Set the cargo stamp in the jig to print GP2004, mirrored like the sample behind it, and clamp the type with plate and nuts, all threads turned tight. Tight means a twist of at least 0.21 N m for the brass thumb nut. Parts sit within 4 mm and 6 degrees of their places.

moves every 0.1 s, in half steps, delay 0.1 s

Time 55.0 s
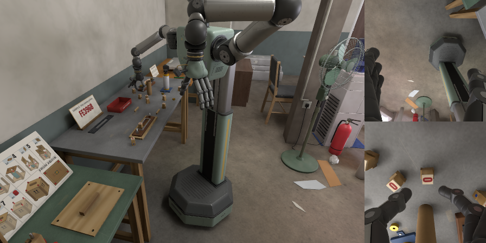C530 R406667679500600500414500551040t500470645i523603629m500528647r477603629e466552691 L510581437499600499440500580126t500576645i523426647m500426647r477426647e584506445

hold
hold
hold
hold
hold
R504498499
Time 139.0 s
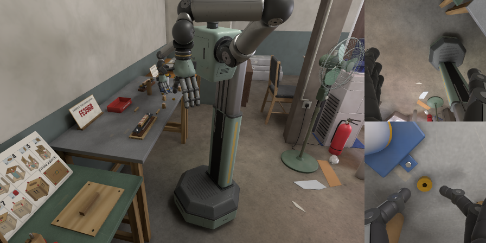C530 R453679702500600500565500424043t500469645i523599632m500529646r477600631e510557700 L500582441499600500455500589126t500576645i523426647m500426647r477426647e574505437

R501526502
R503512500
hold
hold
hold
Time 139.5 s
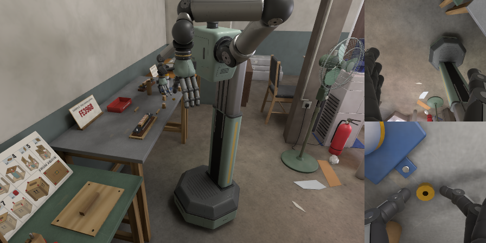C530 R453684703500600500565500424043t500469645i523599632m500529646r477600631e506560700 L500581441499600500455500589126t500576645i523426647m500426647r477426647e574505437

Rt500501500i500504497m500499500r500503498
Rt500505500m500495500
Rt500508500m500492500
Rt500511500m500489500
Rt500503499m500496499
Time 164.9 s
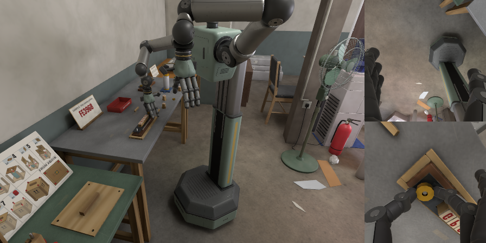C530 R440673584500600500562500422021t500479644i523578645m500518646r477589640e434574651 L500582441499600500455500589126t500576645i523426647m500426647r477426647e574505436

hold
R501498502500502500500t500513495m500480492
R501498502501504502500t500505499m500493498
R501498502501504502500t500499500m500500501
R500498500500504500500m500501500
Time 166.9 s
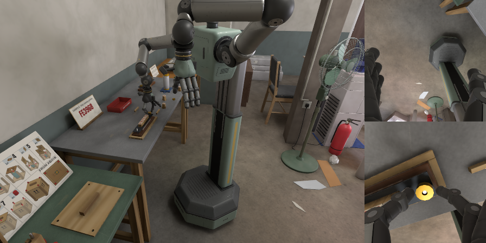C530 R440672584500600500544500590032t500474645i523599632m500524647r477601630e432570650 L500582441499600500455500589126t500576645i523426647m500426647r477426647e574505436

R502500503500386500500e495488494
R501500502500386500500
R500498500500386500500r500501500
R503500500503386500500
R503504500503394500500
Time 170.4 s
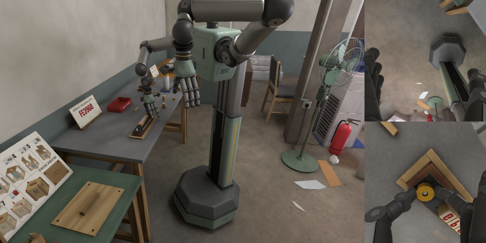C530 R440673583500600500562500422022t500479644i523587642m500519646r477584643e434574651 L500582441499600500455500589126t500576645i523426647m500426647r477426647e574505436

hold
R503498500501500502500t500511496i500502499m500483494r500504497
R503498500501504502500t500504499i500501500m500494498r500501499
Rt500499500m500501500r500501500
R501498502500504500500i500499501
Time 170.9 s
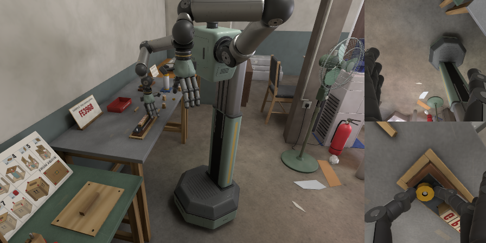C530 R440673583500600500560500420023t500478645i523588641m500519646r477582644e434574650 L500582441499600500455500589126t500576645i523426647m500426647r477426647e574505436

R501498502500502500500m500501500
R501498502500496500500t500499500
R503498500500490500500t500497500i500503498m500503500r500504498
R503496500500480500500m500503500
R501496502500444500500i500503498
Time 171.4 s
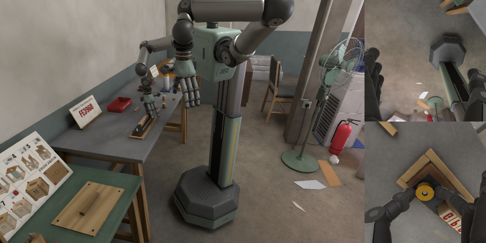C530 R440673583500600500564500423029t500476645i523587641m500522646r477586642e434574650 L500582441499600500455500589126t500576645i523426647m500426647r477426647e574505436

R502496503500406500500i500505497r500504497
R502496503501388502500i500509494r500510493e495488496
R502498503501384502500r500508494
R501498502502386499500r500513490
R502498503502384499500i500507494r500508493
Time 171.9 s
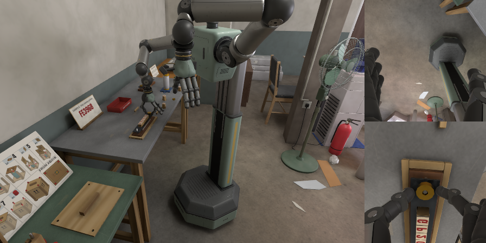C530 R440672584499600500600501504032t500474645i523596635m500524647r477592638e433572650 L500582441499600500455500589126t500576645i523426647m500426647r477426647e574506436

R501498502500384500500i500506495r500509493e496488495
R501500502500384500500
R501500502502384499500
R502500503503386500500i500501499
R501498502500384500500
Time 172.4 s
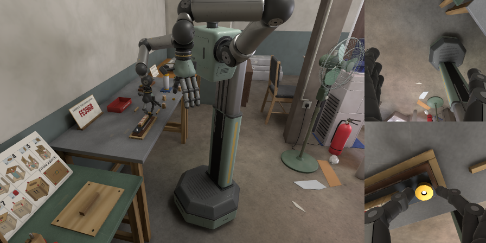C530 R440672584500600501543500590032t500474645i523602630m500524647r477602629e432570650 L500582441499600500455500589126t500576645i523426647m500426647r477426647e574505436

R501498502500384500500e496488498
R501498502500386500500
R500498500502384499500
R501502502502384499500
R501504502500392500500e495490494
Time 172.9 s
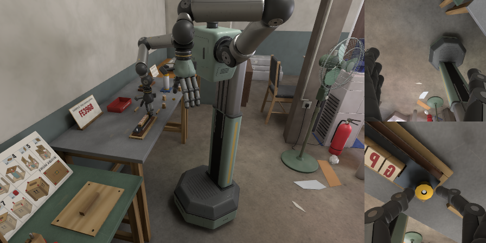C530 R440672584500600500440500580032t500474645i523602629m500524647r477602629e431568649 L500582441499600500455500589126t500576645i523426647m500426647r477426647e574505436

R501502502500432500500
hold
hold
hold
R502500499t500504500m500497500
R502500499498506501500t500505500m500495500
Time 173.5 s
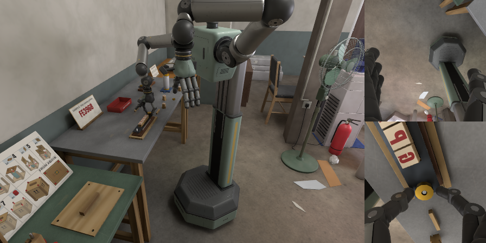C530 R440673584500600500413500550032t500474645i523602629m500524647r477602629e431567648 L500582441499600500455500589126t500576645i523426647m500426647r477426647e574506437

R502498499498508501500t500505500
R501498502500508500500t500501500m500499500
R501498502500508500500t500507497i500498502m500490496r500499501
R501500502500518500500t500515495i500494505m500478491r500496504
R501500502500556500500t500520492m500472487r500494505
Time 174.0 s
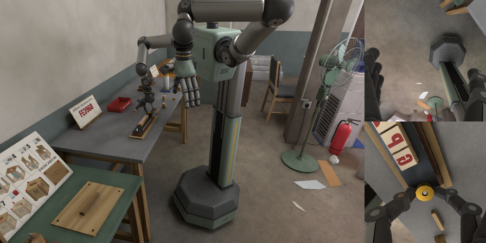C530 R440673584500600500417500556023t500478645i523602630m500519646r477602630e431567648 L500582441499600500455500589126t500576645i523426647m500426647r477426647e574506437

R503498500500594500500i500494505m500473487r500493506
R503498500498610501500t500520492i500494505m500473487r500494505
R501498502498614501500t500519492i500494505m500473488r500494505e502506503
R501498502498614501500t500518493i500493505m500474489r500493505
R501498502500616500500m500475489
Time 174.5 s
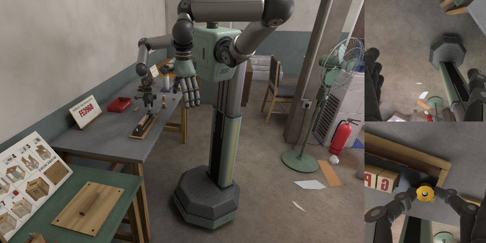C530 R440673584500600500493500600021t500479644i523593637m500518646r477593637e432569649 L500582441499600500455500589126t500576645i523426647m500426647r477426647e574506436

R503498500500614500500t500517493
R503498500498614501500i500497501m500476490r500497502e500502500
R503498500498616501500t500516494i500497502
R503498500498614501500i500496502m500477490
R503498500498614501500i500495503
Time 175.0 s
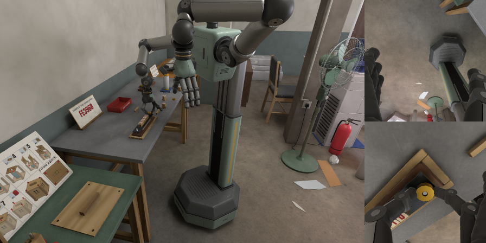C530 R440673583500600500585500553021t500479644i523587641m500518646r477588641e432571649 L500582441499600500455500589126t500576645i523426647m500426647r477426647e574505436

R503498500498612501500i500497501
R501498502498616501500i500497501
R500498500498614501500e500504500
R500498500498616501500i500496502m500477491
R500496500498606501500
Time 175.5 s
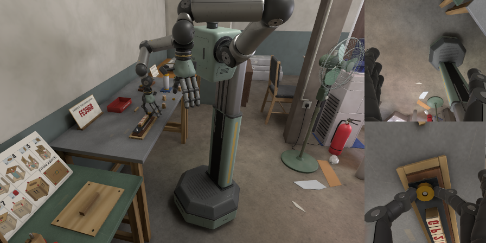C530 R440673583499600500587501450021t500479644i523582643m500518646r477587641e433574650 L500582441499600500455500589126t500576645i523426647m500426647r477426647e574506436

R500498500498566501500
R500498500500524500500i500498501
Rt500515494m500478491
hold
R503498500t500511496m500484494
R503496500500502500500t500504499m500494498
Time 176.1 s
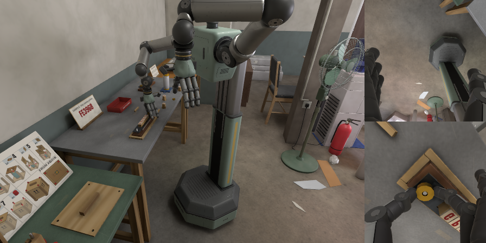C530 R440673583500600500560501420021t500479644i523578645m500518646r477587641e434575650 L500582441499600500455500589126t500576645i523426647m500426647r477426647e574506437

R503496500499504498500t500499500m500501500
R503496500499504498500
R503498500500504500500m500501500
Rt500500499m500501500
R501498502500496500500t500498500m500503500
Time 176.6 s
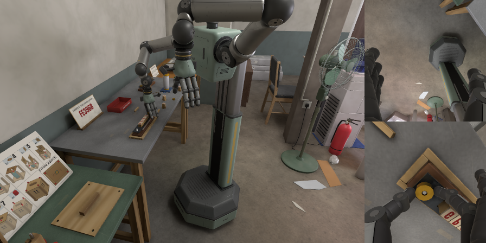C530 R440673583500600500558500418026t500477645i523578645m500520646r477587641e434575651 L500582441499600500455500589126t500576645i523426647m500426647r477426647e574506437

R501498502500490500500
R501496502500480500500t500498500m500502500
R504496502500444500500i500508496m500501500r500505497
R504494502501406502500i500514492m500501500r500508494e495488496
R501496502501388502500i500519488
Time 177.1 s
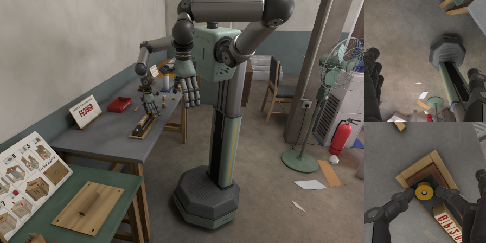C530 R440673583500600500580500440030t500475645i523582644m500523646r477589640e434575651 L500582441499600500455500589126t500576645i523426647m500426647r477426647e574506436

R501498502500384500500i500516489m500501500r500508494
R502500503500384500500i500511491r500509493
R501498502500384500500i500506495r500507494e494486495
R501498502500384500500i500504497
R501498502500384500500r500502498
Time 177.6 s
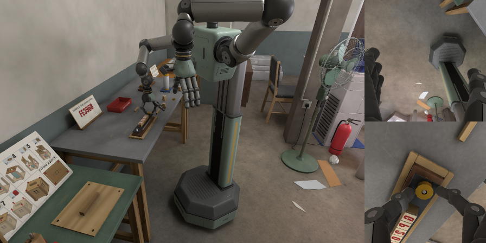C530 R440672583500600500590500544032t500474645i523601631m500524646r477601631e433572650 L500582441499600500455500589126t500576645i523426647m500426647r477426647e574505436

R502498503502384499500r500504497
R501498502501384502500
R501500502501384502500r500503497e494488495
R501500502500386500500r500501499
R501498502502384499500
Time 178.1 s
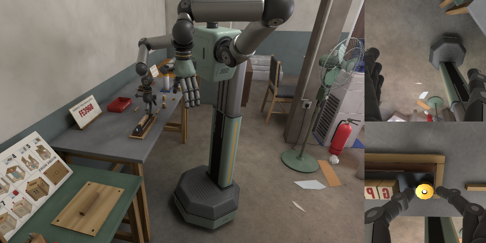C530 R440672584500600500502500600032t500474645i523603629m500524646r477603629e432569649 L500582441499600500455500589126t500576645i523426647m500426647r477426647e574505436

R501498502500384500500
R501502502500384500500
R501504502500392500500e495490489
R502502499500432500500
hold
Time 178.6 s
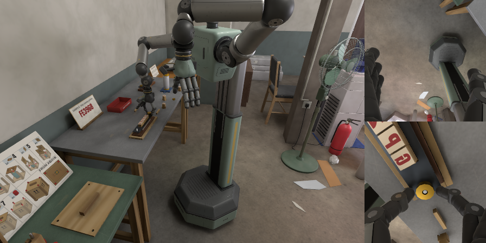C530 R440673584500600500416500554032t500474645i523602629m500524646r477603629e431567648 L500582441499600500455500589126t500576645i523426647m500426647r477426647e574505436

hold
R501498502500500500500
hold
R501500502t500502500m500499500
R501500502501504502500t500505500m500495500
R500500503501506502500
R501500502500506500500t500505500
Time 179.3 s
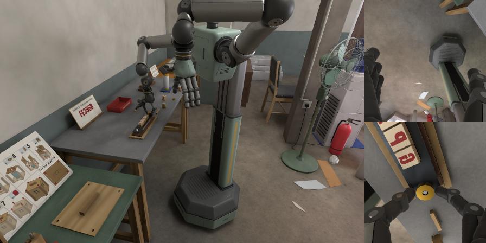C530 R440673584500600500414500551028t500477645i523602629m500522646r477603629e431567648 L500582441499600500455500589126t500576645i523426647m500426647r477426647e574505436

R501500502500506500500t500505499m500493498r500499501
R501500502500510500500t500514494i500497502m500478491r500495504
R501500502500520500500t500522490i500494505m500467483r500494505
R501498502498554501500t500521491i500494505m500470485r500494505
R501498502498592501500i500494505m500470486r500494505
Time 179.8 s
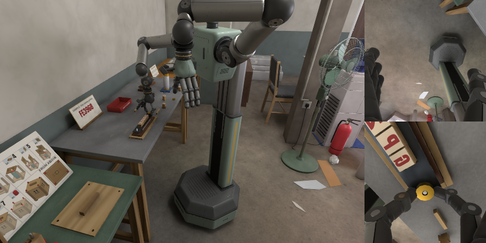C530 R440673584500600500423500564022t500479644i523599632m500519646r477599632e431567648 L500582441499600500455500589126t500576645i523426647m500426647r477426647e574506436

R501498502498610501500i500494505m500471487r500494505
R501498502498612501500t500519492i500493505m500472487r500493505
R501498502498614501500i500493505m500473488r500493505e502504499
R501498502500614500500t500518493r500494504
R501498502500614500500i500495503m500474488r500494503
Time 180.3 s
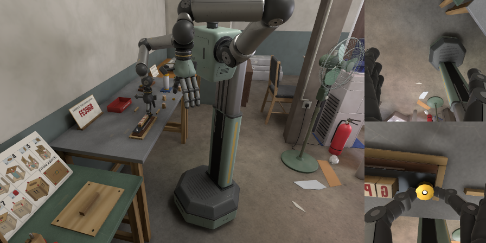C530 R440673583500600500515500599021t500479644i523590639m500518646r477590639e432570649 L500582440499600500455500589126t500576645i523426647m500426647r477426647e574505436

R501498502498614501500i500497502r500496502
R501498504498614501500m500474489r500497502
R502498503498612501500i500498501m500475489r500495502e501504502
R501498502498612501500i500499500r500496502
R501498502500614500500
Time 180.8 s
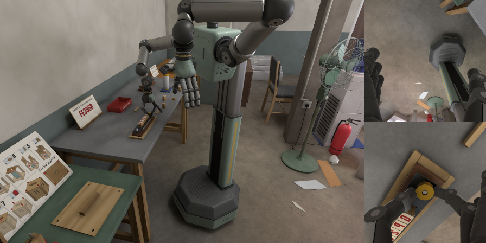C530 R440673583499600500594501535022t500479644i523585642m500518646r477583643e433572650 L500582441499600500455500589126t500576645i523426647m500426647r477426647e574505436

R502498503500614500500t500517493i500498501r500497501
R504498502498612501500i500496502
R504498502498614501500e501504502
R504496502498606501500
R503496500500564500500
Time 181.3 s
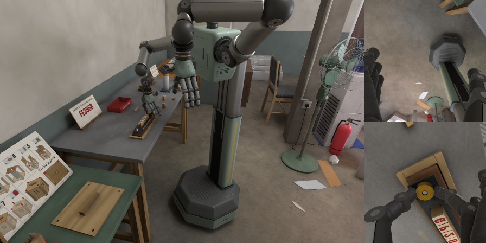C530 R439673583500600500576501435022t500479644i523582644m500518646r477578645e434574651 L500582441499600500455500589126t500576645i523426647m500426647r477426647e574506436

R503498500500522500500i500498501r500499500
R504498502500504500500
Rt500512496i500498501m500483494
Rt500507498m500490497
R506496501500502500500t500503499i500500499m500496499
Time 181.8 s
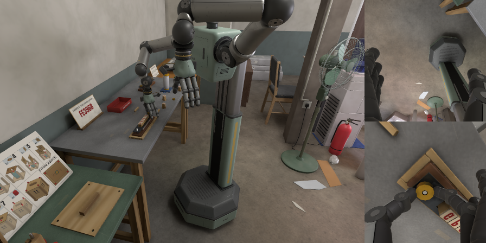C530 R439673583500600500562500421022t500479644i523580645m500519646r477577645e434575651 L500582441499600500455500589126t500576645i523426647m500426647r477426647e574506437

R506496501500504500500t500500499i500501500m500499500
R504496502500504500500t500500499m500500499
Ri500501500m500500499
Rt500500499m500501500
R501498502500498500500t500498500m500502500
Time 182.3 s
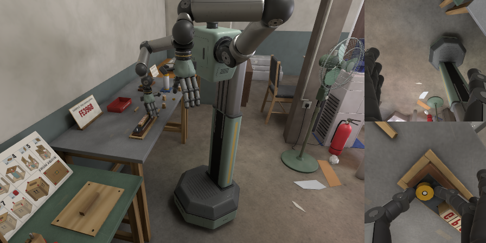C530 R440673584500600500560500420026t500477644i523581644m500520646r477577645e434575651 L500582441499600500455500589126t500576645i523426647m500426647r477426647e574506436

R501498502500492500500
R501498502500480500500
R503496500500446500500i500507496m500501500r500509496
R503494500500410500500i500512493m500502500r500516491
R501496502500394500500i500513492e496488498
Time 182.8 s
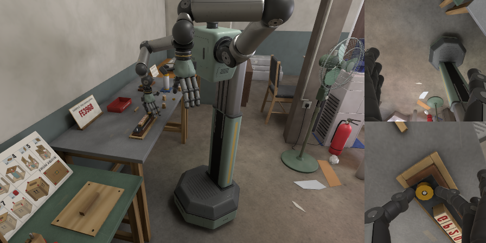C530 R440672584500600500581500441030t500475644i523583643m500522646r477581643e434574651 L500582441499600500455500589126t500576645i523426647m500426647r477426647e574506437

R501498502500392500500i500512492r500513491
R501498502502392499500i500510493r500509494
R501498502500392500500i500508493
R501500502500392500500r500505497e495488496
R501500502500390500500i500504496r500504497
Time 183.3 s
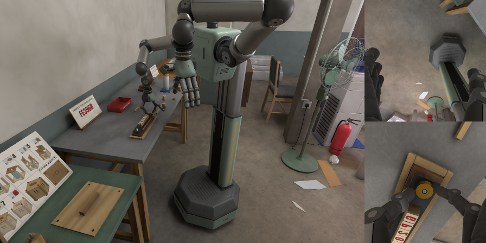C530 R440672584500600500592500538031t500475644i523598633m500524646r477598633e433572651 L500582440499600500455500589126t500576645i523426647m500426647r477426647e574505436

R501498502500392500500i500502498r500503497
R501498502500392500500
R501502502500392500500r500503498
R501504502500398500500i500503498
R503502500501436502500
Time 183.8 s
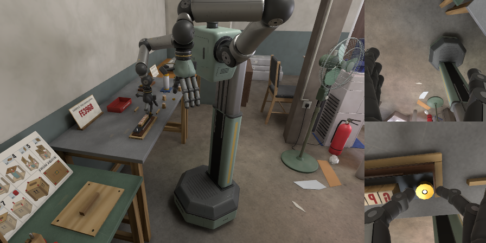C530 R440673584500600500516500599031t500475644i523596635m500524646r477600631e433570650 L500582441499600500455500589126t500576645i523426647m500426647r477426647e574505436

R503500500501478502500i500504497r500502499
Ri500505496
hold
R501498502t500501500m500499500
R498498501t500504500m500496500
